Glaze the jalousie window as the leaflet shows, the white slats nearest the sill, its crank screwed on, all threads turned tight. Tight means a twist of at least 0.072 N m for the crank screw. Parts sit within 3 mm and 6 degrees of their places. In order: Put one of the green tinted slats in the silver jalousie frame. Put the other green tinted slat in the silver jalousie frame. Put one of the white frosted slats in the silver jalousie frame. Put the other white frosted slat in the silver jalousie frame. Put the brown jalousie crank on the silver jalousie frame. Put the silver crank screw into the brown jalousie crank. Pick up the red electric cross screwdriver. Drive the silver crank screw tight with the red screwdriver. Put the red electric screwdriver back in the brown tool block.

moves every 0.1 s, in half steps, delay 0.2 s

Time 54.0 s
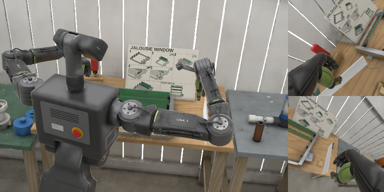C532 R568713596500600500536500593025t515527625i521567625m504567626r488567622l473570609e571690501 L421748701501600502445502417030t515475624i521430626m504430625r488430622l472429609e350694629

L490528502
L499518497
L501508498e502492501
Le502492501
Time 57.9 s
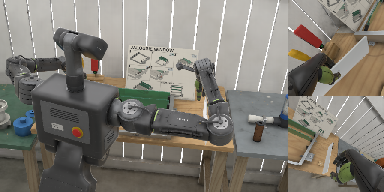C532 R568713596500600500536500593025t515527625i521567625m504567626r488567622l473570609e571689501 L416770705501600500443500418000t515462624i520446626m504448624r487451621l473450609e353702630

L501488498
L501474498
L500452500
L498434499
L500418500t501480492r501502499e490462497
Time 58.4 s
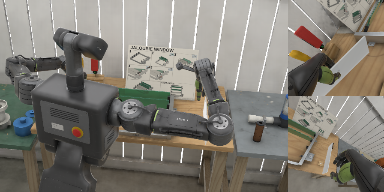C532 R568713596500600500536500593025t515527625i521567625m504567626r488567622l473570609e571689501 L416768705500600500443500418000t515462624i520446626m504448624r487451621l473450609e353701630

L504410497
L514404487502498501500
L529406475504496500500
L549422458507494499500
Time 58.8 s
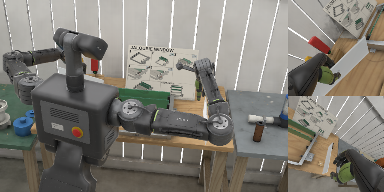C532 R568713596500600500536500593025t515527625i521567625m504567626r488567622l473570609e571689501 L416752705500600500443500418000t515462624i520446626m504448624r488451621l473450609e351695629

L566442444507494499500
L575462436507492499500e512478507
L579474431509492500500e523478512
L580486429509492500500
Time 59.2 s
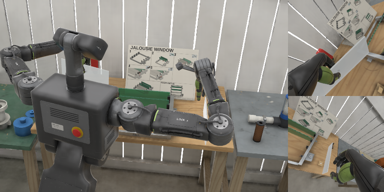C532 R568713596500600500536500593025t515527625i521567625m504567626r488567622l473570609e571689501 L426736697500600505446504416000t515462624i520446626m504448624r488451621l473450609e350689629

L583492429510492498500t500480492r500501500
L582494430510490498500
L580498429509490500500
L580498429510492498500t501481492r501503499e572490527
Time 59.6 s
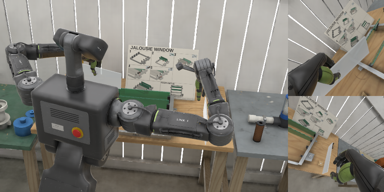C532 R569713596500600500536500593025t515527625i521567625m504567626r488567622l473570609e571689501 L443732682500599512451511413000t515462624i520446626m504448624r488451621l473450609e357686632

L579498431510492498500
L579498431509492500500
L580498429509490500500
L580498429510490498500e610496511
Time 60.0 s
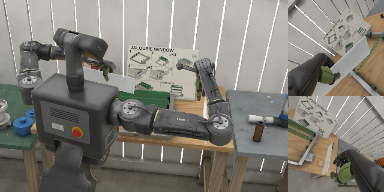C532 R569713596500600500536500593025t515527625i521567625m504567626r488567622l473570609e571689501 L461732667500598520458518411000t515462624i520446626m504448624r488451622l473450609e373685638

L580498429510492498500e614496502
L577500432509492500500e615498493
L575502436509492500500e612504485
L567502442509492500500e599504480
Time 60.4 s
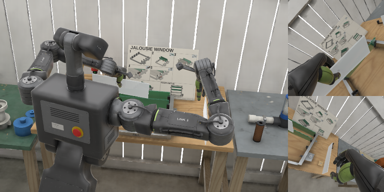C532 R569713596500600500536500593025t515527625i521567625m504567626r488567622l473570609e571689501 L479733653499596527464524410000t515462624i520446626m504448624r488451622l473450609e397685640

L557504451507494499500e588504474
L549506458507494499500e575508474
L540510467505496498500e557516478
L528520481504498497500e534528486
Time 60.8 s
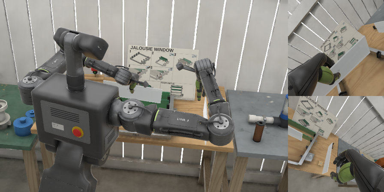C532 R569713596500600500536500593025t515527625i521567625m504567626r488567622l473570609e571689501 L494734640497595532470530410000t515462624i520446626m504448624r488451622l473450609e419686636

Re500500500 L516532495503498499500e521542491
L507530504e506540497
L500524504e501536498
L497514505e495524502
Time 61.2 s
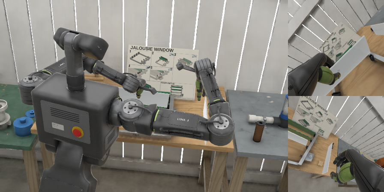C532 R569713596500600500536500593025t515527625i521567625m504567626r488567622l473570609e571689501 L501739636497594535472533410000t515462624i520446626m504448624r488451622l473450609e428692632

L496512503e498522499
L498508504e498518499
L498508504e499524497
L496510503e499524497
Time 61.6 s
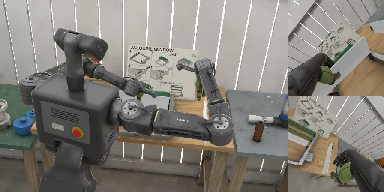C532 R569713596500600500536500593025t515527625i521567625m504567626r488567622l473570609e571689501 L501743637496594535472533410000t515462624i520446626m504448624r488451622l473450609e428698632

L497506501e499520497
L498504499e501510498
L498500499
hold
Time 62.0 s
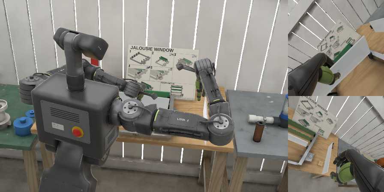C532 R569713596500600500536500593025t515527625i521567625m504567626r488567622l473570609e571689501 L502745638497594535473533410000t515462624i520446626m504448624r488451622l473450609e427703632

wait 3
L496498498
hold
Lt500482493i500516493r500503499
L496496498
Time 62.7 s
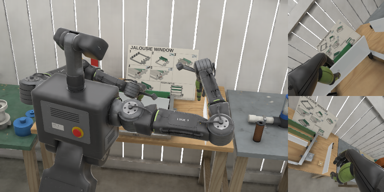C532 R569713596500600500536500593025t515527625i521567625m504567626r488567622l473570609e571689501 L502746639497594535472533410000t515462624i520446626m504448624r488451622l473450609e427704632

hold
hold
L496500498503500499500t501481493i499514494
L497502501504500500500
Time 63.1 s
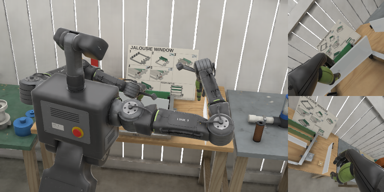C532 R569713596500600500536500593025t515527625i521567625m504567626r488567622l473570609e571689501 L501746638497594535472533410000t515463624i521447626m504448624r487450623l473450610e427704632

L497504501507500499500
L497504501508502498500
L497506501508502498500
L496506503507500499500e499516497
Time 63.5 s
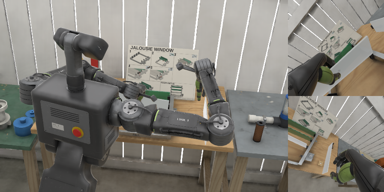C532 R569713596500600500536500593025t515527625i521567625m504567626r488567622l473570609e571689501 L501747639497592539472537411001t515463624i522447626m504448624r487450623l473450610e427704632

L497506501505500498500e500522496
L498506499r501504498e496516498
L497508501e499514497
L499508502
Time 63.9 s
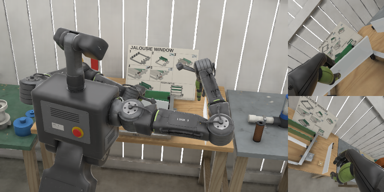C532 R569713596500600500536500593025t515527625i521567625m504567626r488567622l473570609e571689501 L501749640498590543472541413001t515463624i522447626m504448624r487450623l473450610e426707631

L498506504
L498504504
L497502505
L497500505
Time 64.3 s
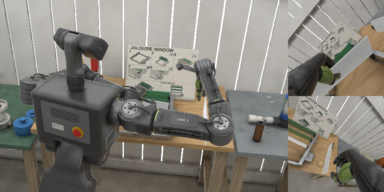C532 R569713596500600500536500593025t515527625i521567625m504567626r488567622l473570609e571689501 L502751641499590543472541413001t515463624i522447626m504448624r488451622l473450610e426709631

L498500504
L501504498
L503506495
L503506495
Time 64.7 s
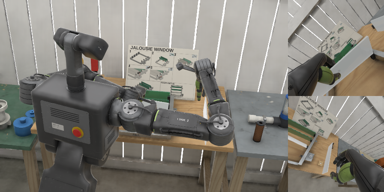C532 R569713596500600500536500593025t515527625i521567625m504567626r488567622l473570609e571689501 L502752642499590543472541413001t515463624i522447626m504448624r488451622l473450610e426710631

L504504497499500497500e500516496
L500502500500500496500
L496502500500500496500
L496500500
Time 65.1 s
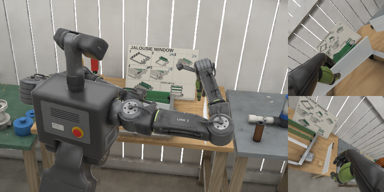C532 R569713596500600500536500593025t515527625i521567625m504567626r488567622l473570609e571689501 L503754641500591542473541413001t515463624i522447626m504448624r488451622l473450610e426712630

L496500503501504498500
hold
L495500504499504497500e487510502
L495502502e488514501
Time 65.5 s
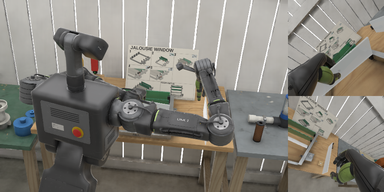C532 R569713596500600500536500593025t515527625i521567625m504567626r488567622l473570609e571689501 L503754642501590543473541413001t515463624i522447626m504448624r488451622l473450610e425713631

L493506501500500496500
L494506499t501480492m501502499r501505497
L496508500
L496504500
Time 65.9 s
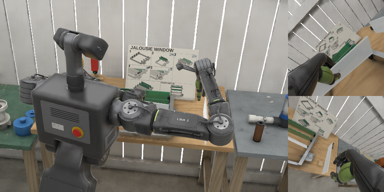C532 R569713596500600500536500593025t515527625i521567625m504567626r488567622l473570609e571689501 L502755643504590542472542413001t515463624i522447626m504448624r488451622l473450610e423715631

hold
hold
hold
L497486494500498500500
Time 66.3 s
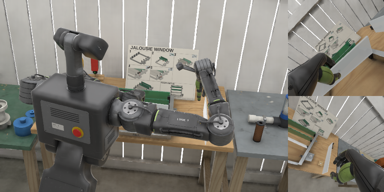C532 R569713596500600500536500593025t515527625i521567625m504567626r488567622l473570609e571689501 L502757643504590542472542414001t515463624i522447626m505448624r488451622l473450610e422716631

L496474491
L496470491499496502500
L497474494496492503500
L497476494496492503500
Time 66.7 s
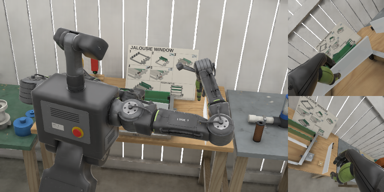C532 R569713596500600500536500593025t515527625i521567625m504567626r488567622l473570609e571689501 L502754642503591542473542413001t515463624i522447626m505448624r488451622l473450610e423715631

L497476494498492504500
L497480494497492505500
L496482495498494504500
L497488496499496502500
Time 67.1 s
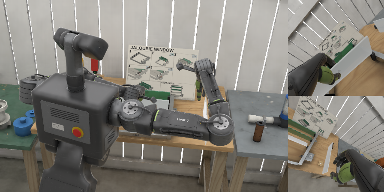C532 R569713596500600500536500593025t515527625i521567625m504567626r488567622l473570609e571689501 L501749641498592540477539411001t516463624i522447626m505448624r488451622l473450610e425714630

L496494498
hold
hold
hold
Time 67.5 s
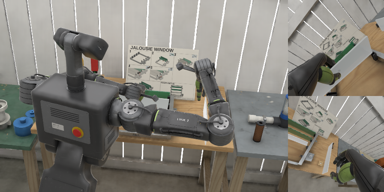C532 R569713596500600500536500593025t515527625i521567625m504567626r488567622l473570609e571689501 L501747640496592539479538410001t516463624i522447626m505448624r488451622l473450610e427713630

hold
L499502497500502500500
L499506497500504500500
L496508498
L496508500
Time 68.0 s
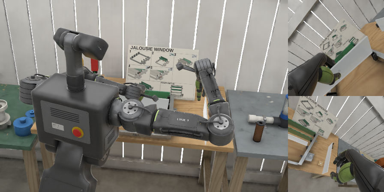C532 R569713596500600500536500593025t515527625i521567625m504567626r488567622l473570609e571689501 L501748640496592539478538410001t516463624i522447626m505448624r488451622l473450610e427713630

L497508501e500498500
L499506502e500498500
L500502504e500500500
L498502504e500502500
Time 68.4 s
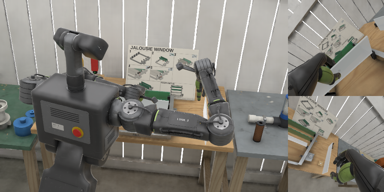C532 R569713596500600500536500593025t515527625i521567625m504567626r488567622l473570609e571689501 L501750641496592539477537410001t516463624i522447626m505448624r488451622l473450610e426714630

L497500505e499498502
L498500504e500500500
L500504500e503498499
L503506495501500498500e504502497
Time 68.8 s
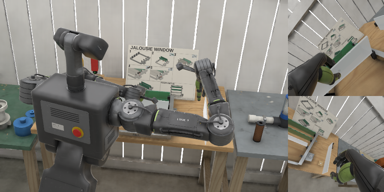C532 R569713596500600500536500593025t515527625i521567625m504567626r488567622l473570609e571689501 L501751642496592539477537410001t516463624i522447626m505448624r488451622l473450610e426714630

L505506496t501480492i497515493r500504498
L502504496500498496500
L498504499500500496500
L497502501500502496500i502513495r501504498
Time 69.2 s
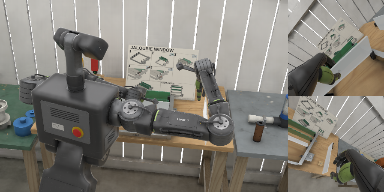C532 R569713596500600500536500593025t515527625i521567625m504567626r488567622l473570609e571689501 L502753642497592540478538410001t515463624i521447626m505448624r488451622l473450610e427714629

L496500503
L496498503499502497500
L496498503499504497500
L496500503i499514494
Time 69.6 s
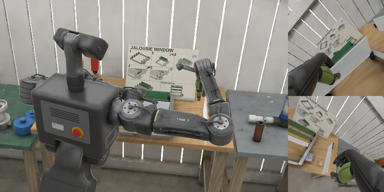C532 R569713596500600500536500593025t515527625i521567625m504567626r488567622l473570609e571689501 L503754642500592539478538410001t515463624i520447626m505448624r487451622l473450610e426715630

L495504502
L493506501501500498500
L494506499500500496500
L494506499i497515493
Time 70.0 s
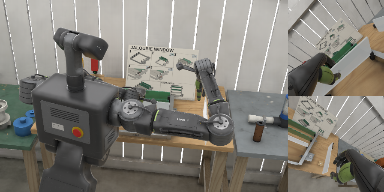C532 R569713596500600500536500593025t515527625i521567625m504567626r488567622l473570609e571689501 L502755643501592539477538410001t516463624i523447626m505448624r487452621l473450610e424716630

L496504500
hold
hold
hold
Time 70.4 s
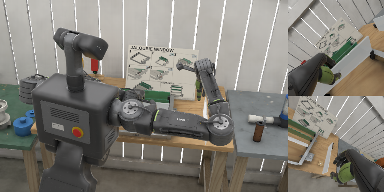C532 R569713596500600500536500593025t515527625i521567625m504567626r488567622l473570609e571689501 L502756644503592539478539410001t517464624i524448625m505449624r487452621l473450610e423717630

hold
Lt498479492i495515493m499500500
L499496497
hold
Lt498477492i493515493m500502499
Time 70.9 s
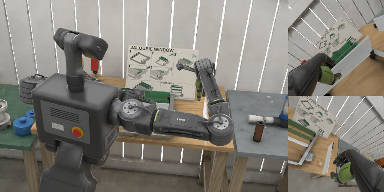C532 R569713596500600500536500593025t515527625i521567625m504567626r488567622l473570609e571689501 L501756644503592539478539410001t517464625i525449625m505449624r487452621l473450610e423717630

hold
hold
L498510504t501477491i502510496
L498522508
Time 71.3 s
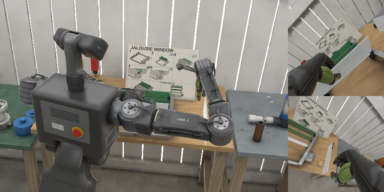C532 R569713596500600500536500593025t515527625i521567625m504567626r488567622l473570609e571689501 L502756643503592539478539410000t515464625i518449625m504449624r487452621l473450610e423717630

L497530510
L497530510i501512495
L497530510e499508497
L499526506e502506496
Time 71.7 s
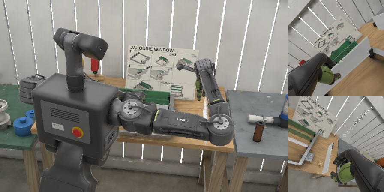C532 R569713596500600500536500593025t515527625i521567625m504567626r488567622l473570609e571689501 L502761645503592539478539410000t515464625i519448625m504449624r487452621l473450610e423719630

L498518504e499506497
L497514501t501484494i500510496r501503499e499506497
L496508500t500495499i500504499m500501500r500501500
L496504498t500501500i500499500m500499500r500499500l500499500
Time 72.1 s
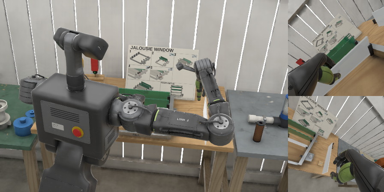C532 R569713596500600500536500593025t515527625i521567625m504567626r488567622l473570609e571689501 L502767647503592539478539410000t515464625i520448626m504449624r487452621l473450610e422721629

Lt500503500i499497500m500497500r500496500l500496500
Lt500505500i500493501m500495500r500496500l500495500
Lt500506500i500490500m500491501r500488500l499488500
Lt500502500i500493499m500493501l500491500
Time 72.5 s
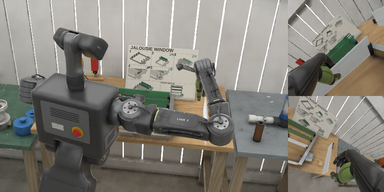C532 R569713596500600500536500593025t515527625i521567625m504567626r488567622l473570609e571689501 L502767648503592539478539411004t515465625i520446626m504447624r487450622l473449609e422721629

Li500497499
Li501500499l500496500
Lt500499500i501501500
Lt500499500
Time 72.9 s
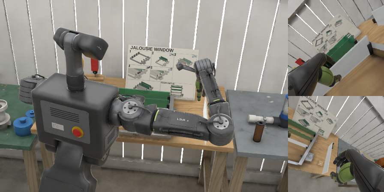C532 R569713596500600500536500593025t515527625i521567625m504567626r488567622l473570609e571689501 L502768647503592539478539410016t515469625i520438625m504439625r487439622l473439609e422721629

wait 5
L496500500
hold
hold
hold
R503512515500512500500t500497499i500502500m500502499r500502500l500502500 L498484495t500506500i500494500m500494500r500494500l500494500
